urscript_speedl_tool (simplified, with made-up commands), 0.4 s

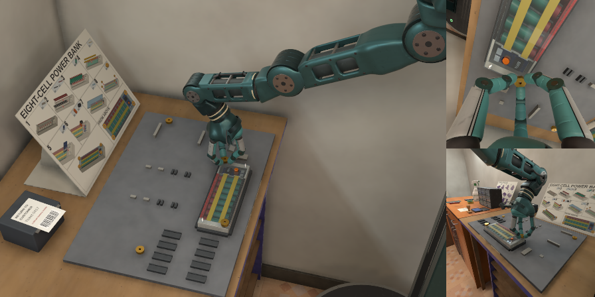R 2 1209 1249, 0 100 1, -95 0 31, 16, tips 0 -16 153, 14 8 152, -14 8 152. Base. Camera 1267, 0 68 73, 100 0 0

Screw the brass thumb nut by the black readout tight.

speedl(in_tool([0.002, 0.002, 0.000, -0.01, 0.00, 2.21]), a=5)
rq_move(253)
set_thumb([0.000, 0.000, 0.000])
set_index([0.000, 0.000, 0.000])
set_middle([0.000, 0.000, 0.000])
set_base([0.000, 0.000, 0.000])
